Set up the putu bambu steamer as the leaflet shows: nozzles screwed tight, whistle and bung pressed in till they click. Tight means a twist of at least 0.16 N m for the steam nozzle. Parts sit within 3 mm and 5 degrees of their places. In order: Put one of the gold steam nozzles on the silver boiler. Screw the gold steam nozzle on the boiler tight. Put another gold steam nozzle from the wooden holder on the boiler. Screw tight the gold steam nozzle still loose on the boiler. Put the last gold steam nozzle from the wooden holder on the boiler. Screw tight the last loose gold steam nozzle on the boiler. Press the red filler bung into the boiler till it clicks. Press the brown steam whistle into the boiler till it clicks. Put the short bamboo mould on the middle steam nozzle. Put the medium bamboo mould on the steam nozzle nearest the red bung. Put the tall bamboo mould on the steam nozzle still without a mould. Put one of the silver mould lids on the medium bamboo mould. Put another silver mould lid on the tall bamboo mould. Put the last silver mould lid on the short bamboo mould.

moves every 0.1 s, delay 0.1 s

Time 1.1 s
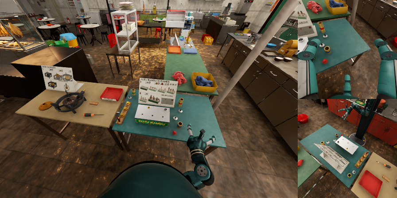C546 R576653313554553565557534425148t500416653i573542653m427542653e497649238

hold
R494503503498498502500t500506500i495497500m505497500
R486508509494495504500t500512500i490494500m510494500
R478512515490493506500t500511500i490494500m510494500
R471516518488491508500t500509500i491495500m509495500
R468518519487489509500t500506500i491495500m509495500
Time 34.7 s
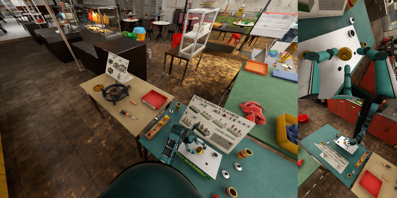C546 R579673303567562460482461410057t500463652i532518652m468519652e507647255

R501491499
hold
hold
hold
R501498498507499505500t500494500i505503500m495503500
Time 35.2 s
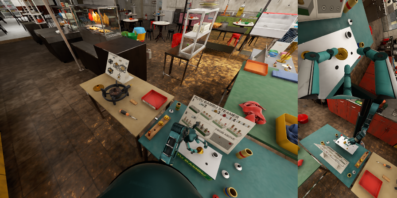C546 R579669303567562460482461410057t500463652i532518652m468519652e507647256

R503496496514499511500t500493500i506504500m494504500
R504496494520498516500
R504498494523497520500t500497500
R504500495525497521500
R503501497525497521500
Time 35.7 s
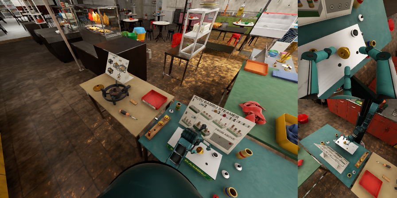C546 R580668302551584481491483402070t500456652i538522652m462522652e510647252

R502503497522497520500
R502503498519497517500
R501502500511498510500
R500501500504499504500
hold
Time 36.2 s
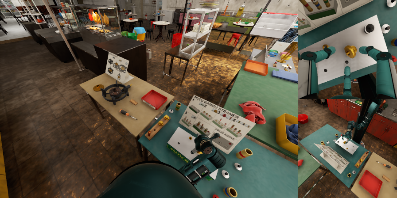C546 R580669302523596516496518402071t500456652i538522652m462522652e514647248

hold
hold
hold
R500504501
R499508501
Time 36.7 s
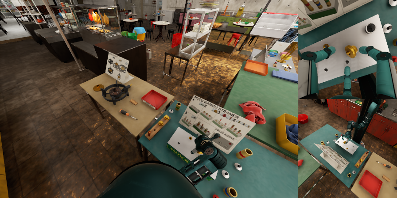C546 R580670302522596517496518402071t500456652i538522652m462522652e515647248

R499510501
R499510501
R499510502
R498509502
R496506503
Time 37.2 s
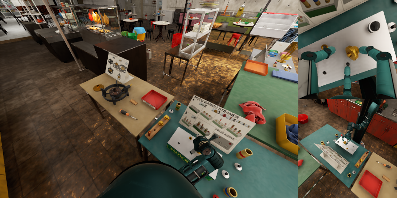C546 R580675302522596516496518402071t500456652i538522652m462522652e513647247

R493502505
R492497505
R492495505
R493495505
R492495506
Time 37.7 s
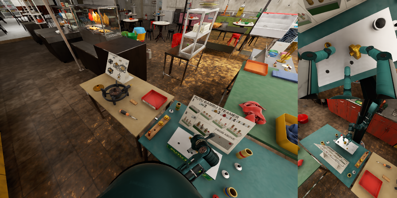C546 R576675305522596516496518402072t500456652i539522652m462522652e511648247

R492496506
R492497505
R492497505
R492497505
R495499503
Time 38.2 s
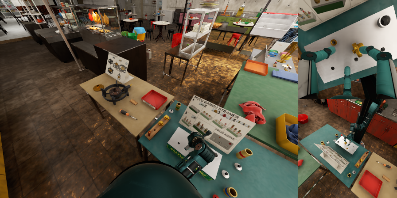C546 R572673308522596517496518402072t500456652i539522652m462522652e509648247

R498500501
hold
hold
R498500501
R496499503
